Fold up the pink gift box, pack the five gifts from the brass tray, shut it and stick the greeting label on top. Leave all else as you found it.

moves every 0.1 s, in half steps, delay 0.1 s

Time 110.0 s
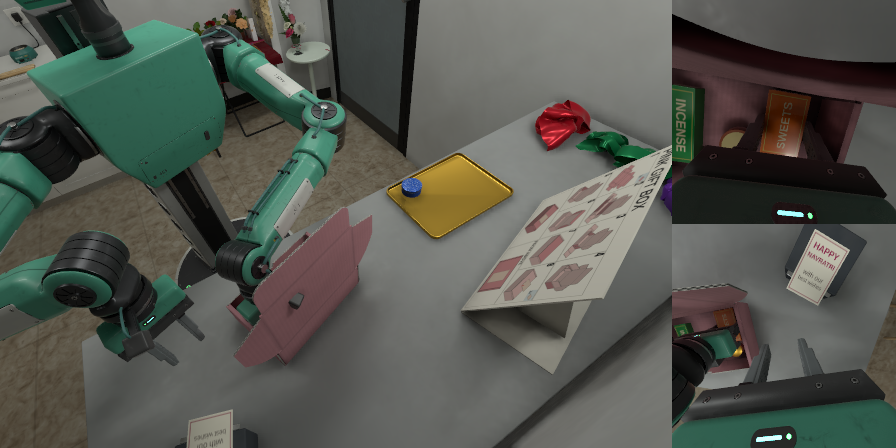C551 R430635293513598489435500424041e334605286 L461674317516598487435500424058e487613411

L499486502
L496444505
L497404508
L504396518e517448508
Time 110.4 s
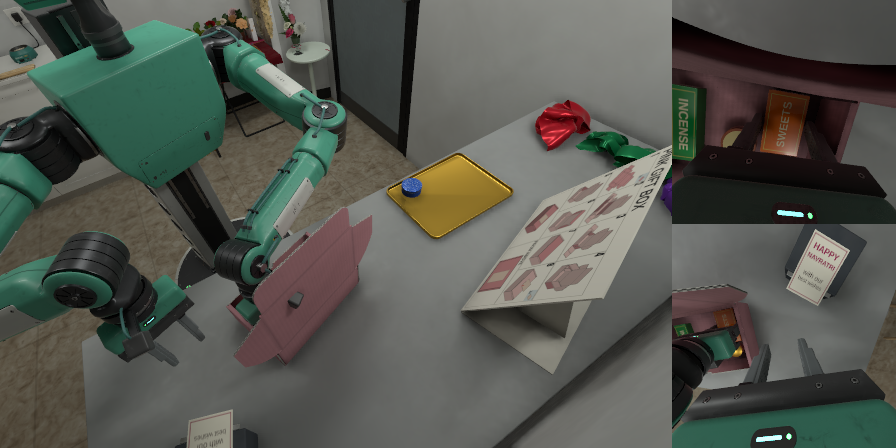C551 R430635292513598489435500424041e334605286 L461673317516598487435500424063e487611411

L514412534e527454521
L534442557e544472545
L550470578e558490569
L565486589e561500581
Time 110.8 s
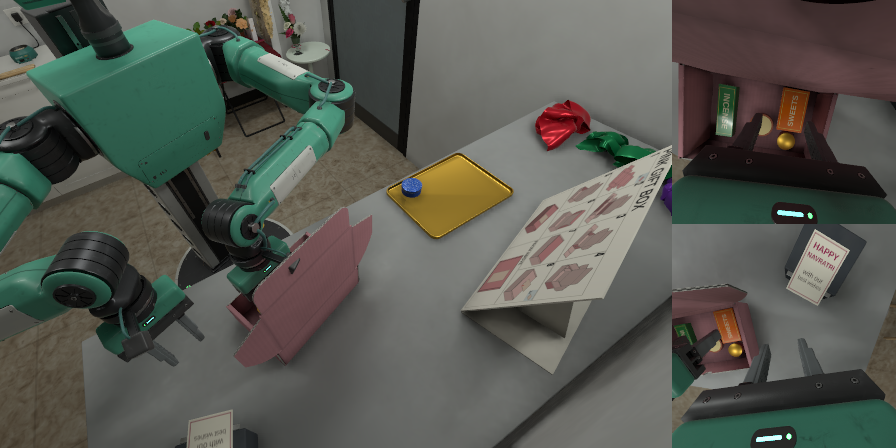C551 R430635292513598489435500424041e334605286 L465652324516598486435500424063e494602417

L568490595e559504590
L568494597e555500595
L568496597e548502597
L568494595e541500596
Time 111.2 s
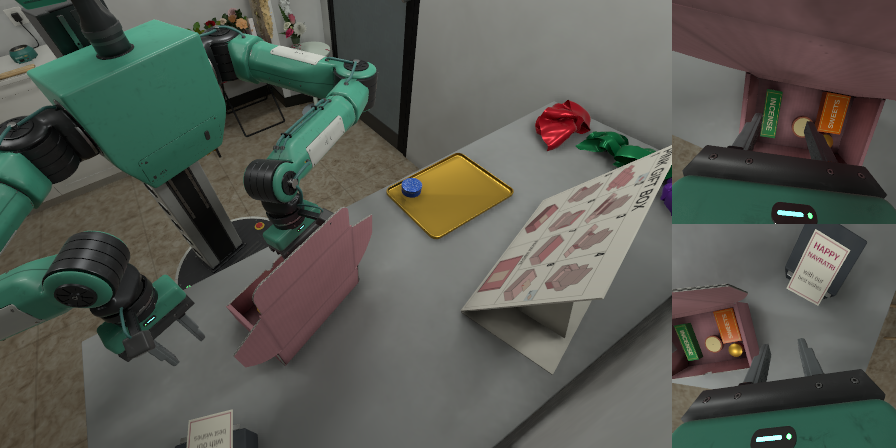C551 R430635293513598489435500424041e334605286 L477650342516598486435500424063e507601437

L570494596e536502603
L570496596e529502602
L572500595502500501503e524498605
L571506594
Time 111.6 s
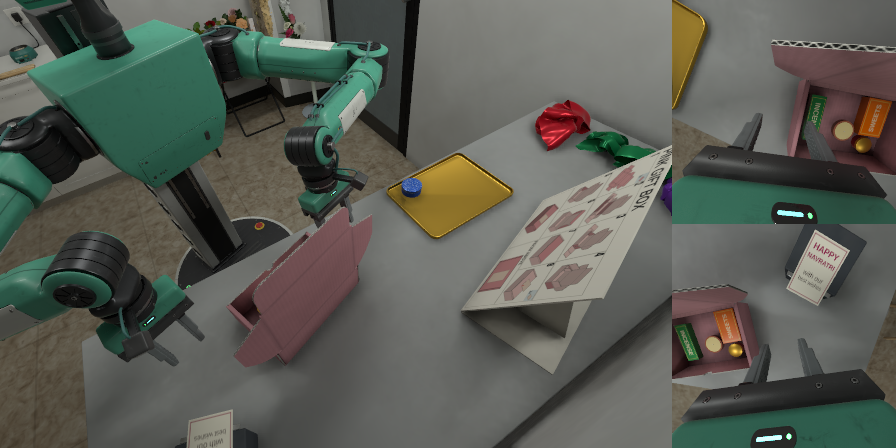C551 R430635293513598489435500424041e334604286 L494648364516598486435500424063e515601460

L571506591500498500504
L572510590
L575514589500500500503
L576514591e493500599
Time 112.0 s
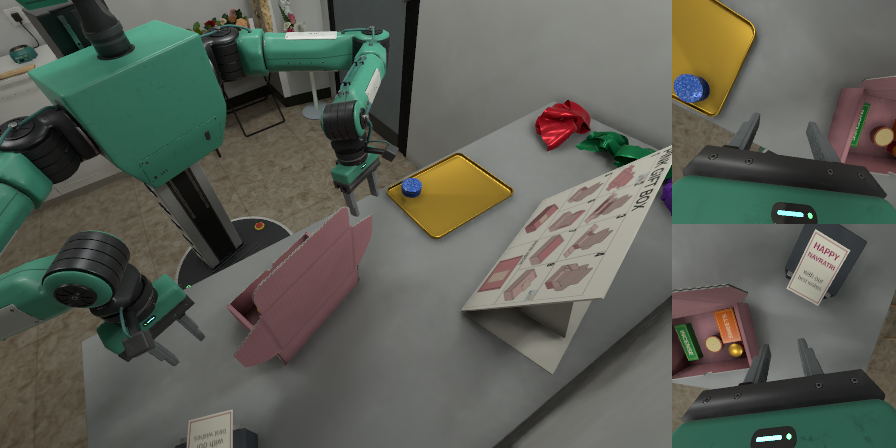C551 R430635293513598489435500424041e334605286 L510650384516598486436500423069e518602483

L573512591500500500503
L572512590
L573514588502500501503
L573514588
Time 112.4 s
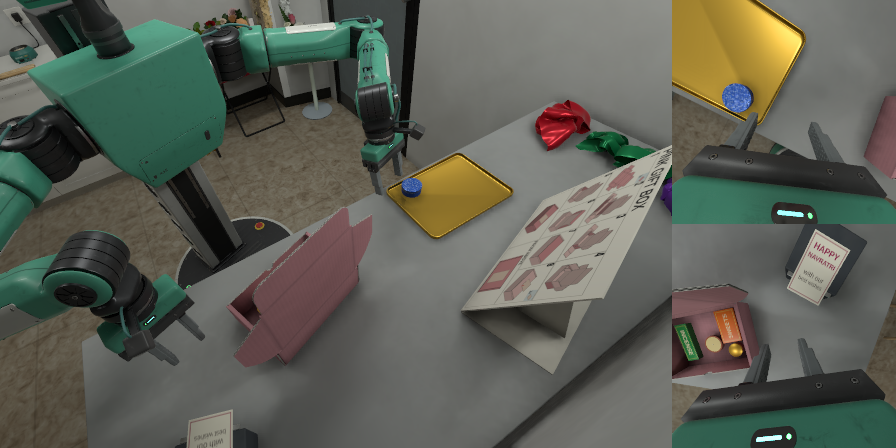C551 R430635293513598489435500424041e334604286 L526654404516598486435500424075e515602504

L567512583e480492564
L540506552e487492538
L515500520e496500512
hold
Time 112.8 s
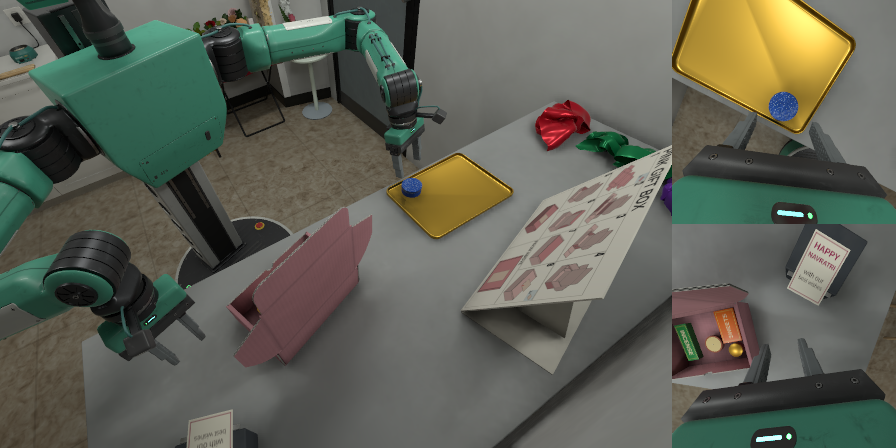C551 R430635293513598489435500424041e334605286 L540656420515598486435499424078e511602518

hold
hold
hold
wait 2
L497498498
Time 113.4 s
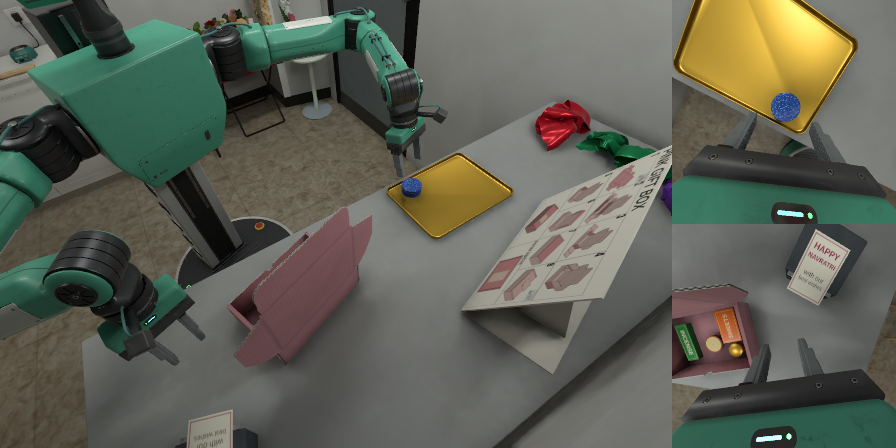C551 R430635293513598489435500424041e334604286 L540656420515598487435500424078e511602518

hold
hold
hold
L507540491498500499503
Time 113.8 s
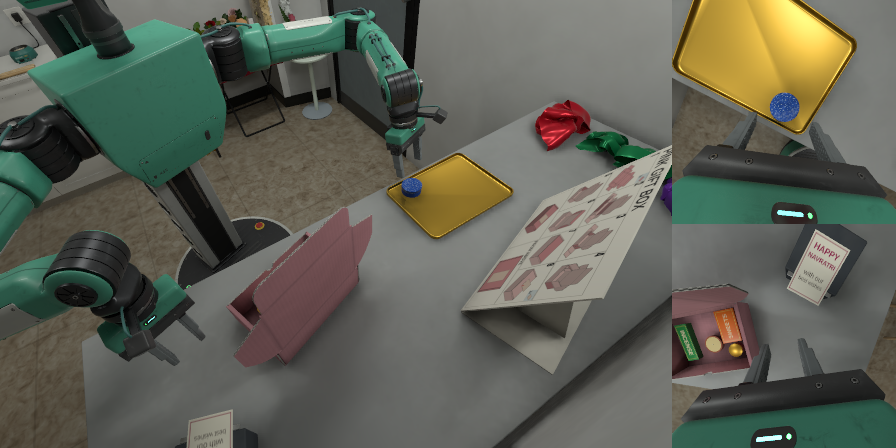C551 R430635293513598489435500424041e334604286 L540656419515598487435500424078e511602518

L516580482
L513586487
L504568495501500498496
L499538502
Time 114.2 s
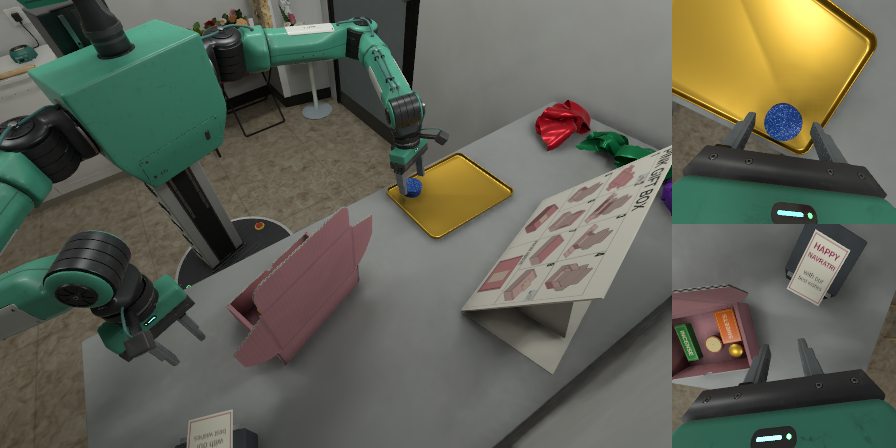C551 R430635293513598489435500424041e334604286 L542672417515598487435500424081e512607514

hold
hold
hold
hold
hold
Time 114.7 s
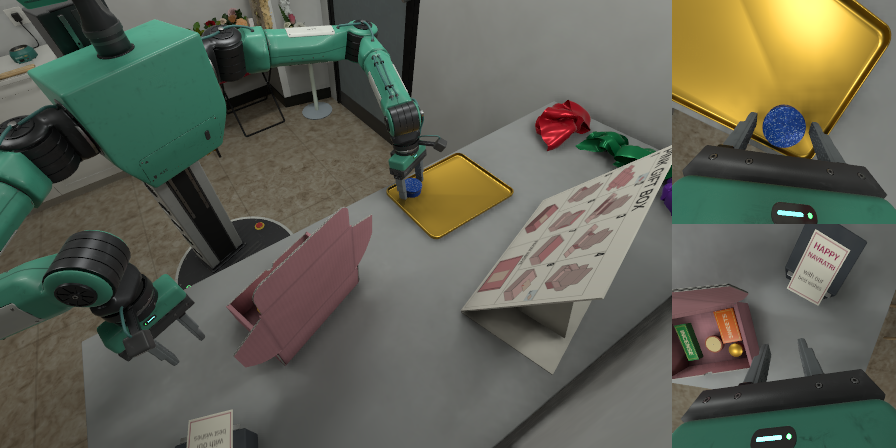C551 R430635293513598489435500424041e334604286 L542675417516598487435500424077e512609514

hold
L499498502500500500483
hold
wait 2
L497498500500500500489
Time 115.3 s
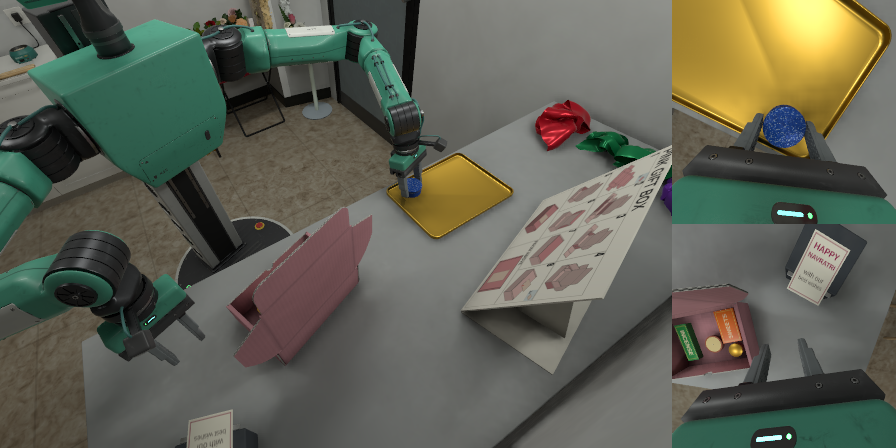C551 R430635293513598489435500424041e334604286 L542675417516598487435500424060e512609514

hold
hold
hold
L492458494
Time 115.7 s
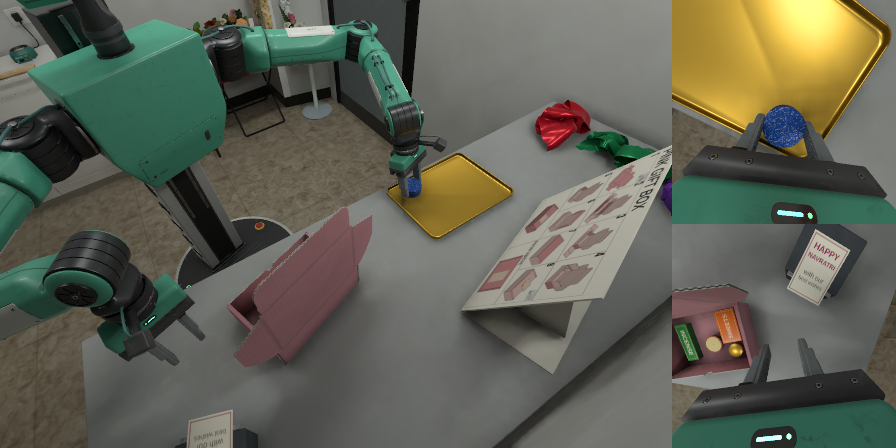C551 R430635293513598489435500424041e334604286 L542675417516598487435500424056e512609514

L484420482498500499504e507474488
L464420461e512472471
L445446441
L431464425
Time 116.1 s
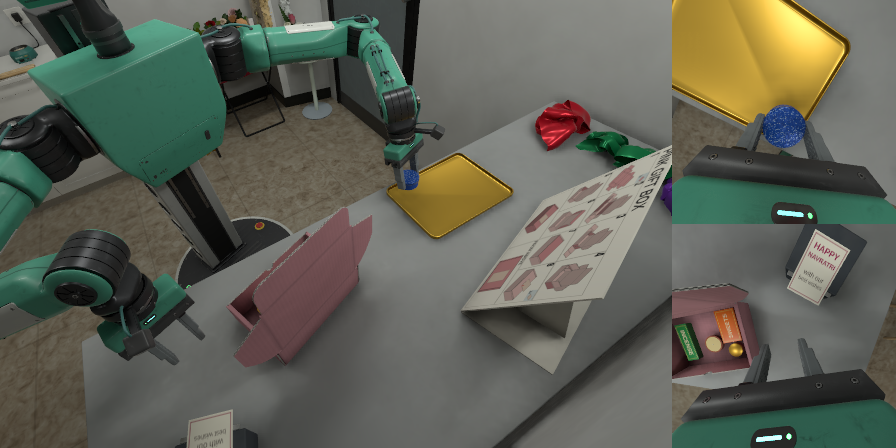C551 R430635293513598489435500424041e334604286 L537662411517598486435500424057e513605512

L426470419
L426472419
L425472418e513492413
L426474419e509486405
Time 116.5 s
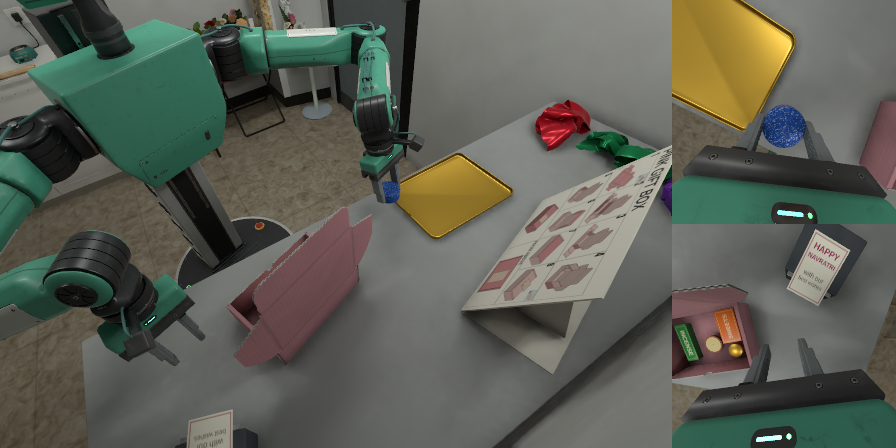C551 R430635293513598489435500424041e334604286 L522655393516598486435500424057e517604496

L426474419
L425476418499500502500
L426478419
L429484416
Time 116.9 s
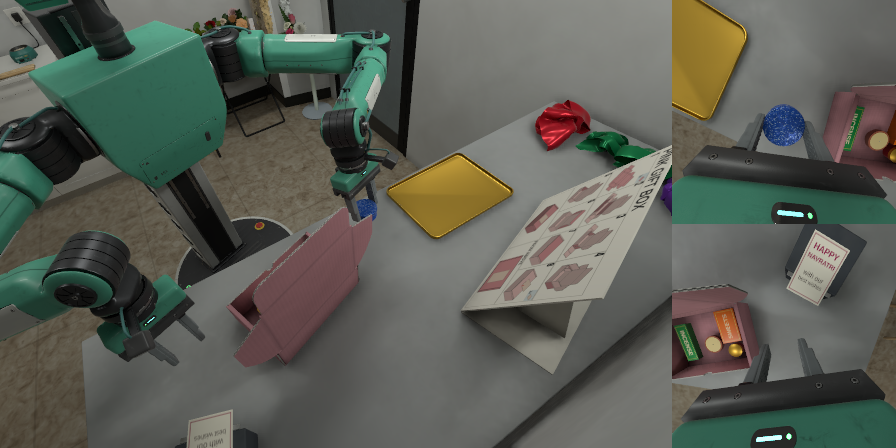C551 R430635293513598489435500424041e334605286 L506650375516598486436500424056e518602475

L431488413e481494395
L434496412e473496395
L434500412e468498398
L434502410
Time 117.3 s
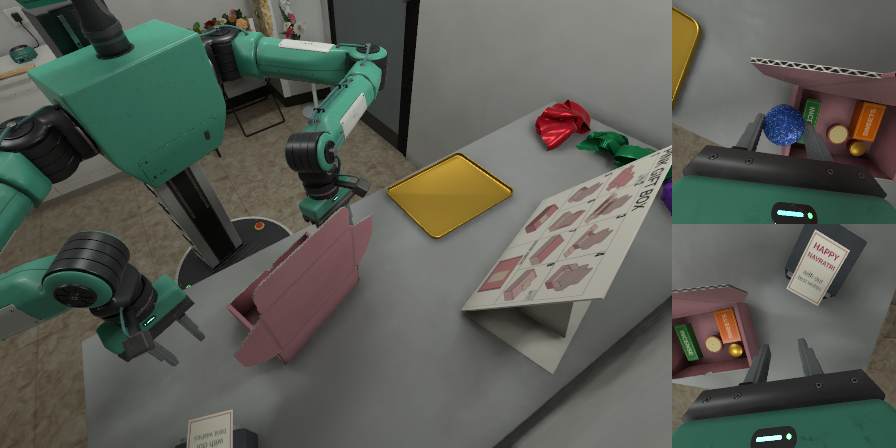C551 R430635293513598489435500424041e334604286 L491649355516598487436500424056e514601453

L437502409
L437504412
L441504420
L464500451
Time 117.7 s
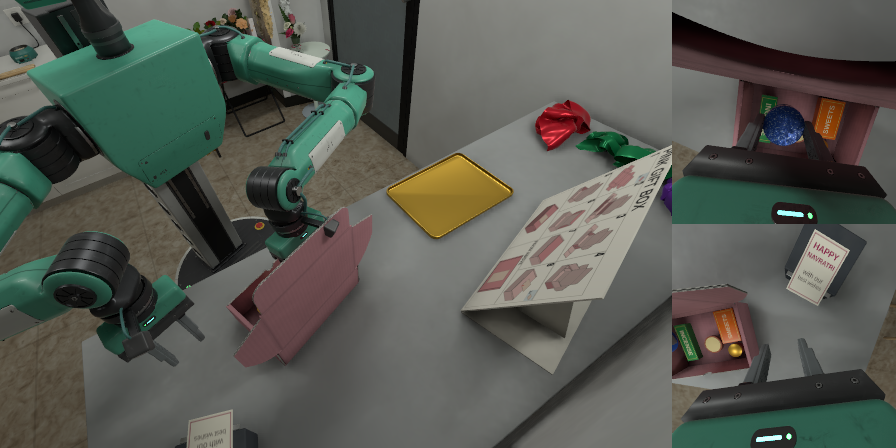C551 R430635292513598489435500424041e334604286 L477650335516598487436500424056e504602431

L488498483
hold
hold
hold
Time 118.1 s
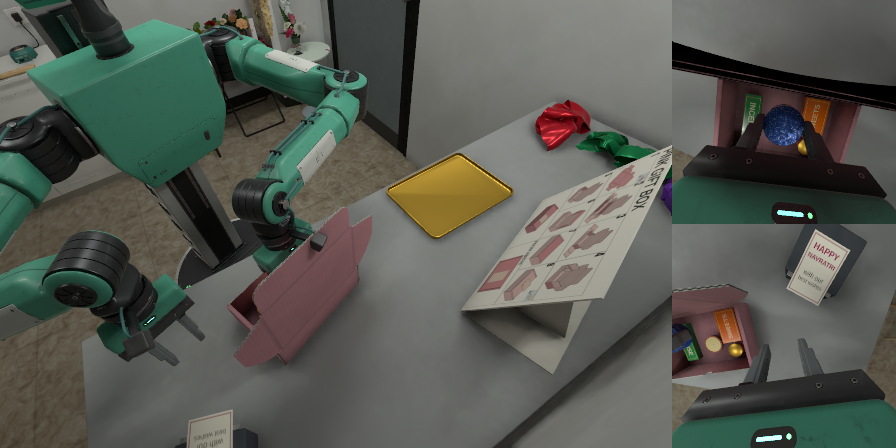C551 R430635293513598489435500424041e334604286 L474650331516598486436499424056e500602425

hold
hold
hold
L501498506
L501498506e500494497
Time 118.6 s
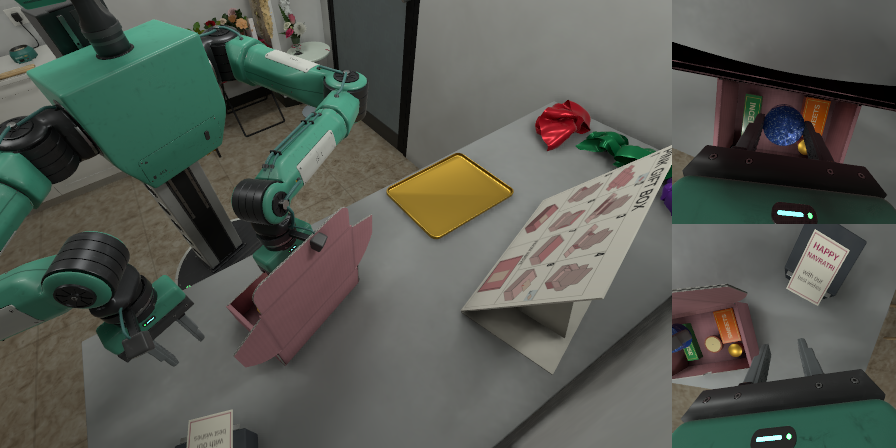C551 R430635293513598489435500424041e334604286 L474650331516598486435499424056e500602425

hold
hold
L500496503500500500500
L502506501
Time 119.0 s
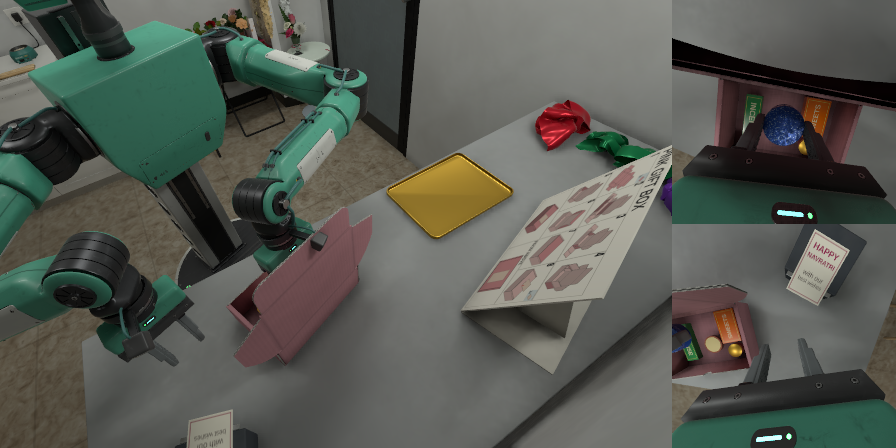C551 R430635292513598489435500424041e334605286 L474650331516598486435500424056e500601425

L508544496
L513584490
L512590491
L506576499e491538495
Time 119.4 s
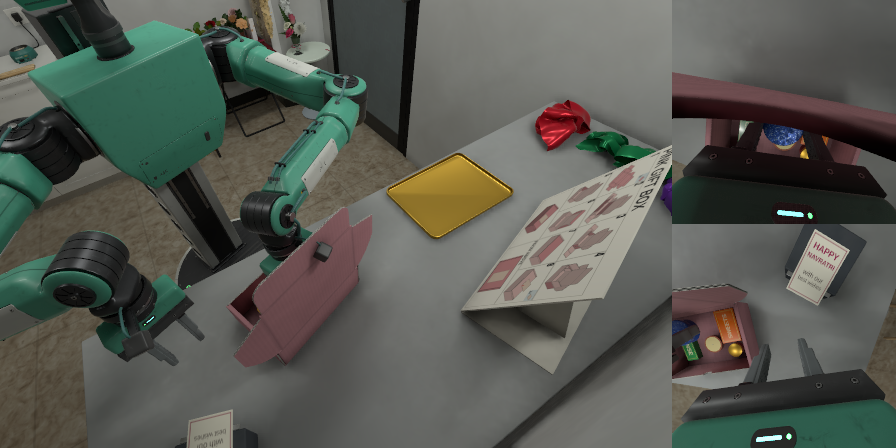C551 R430635293513598489435500424041e334605286 L475657330516598486435500424056e499607424

L500556503e494526501
L499542504
L500522503
hold
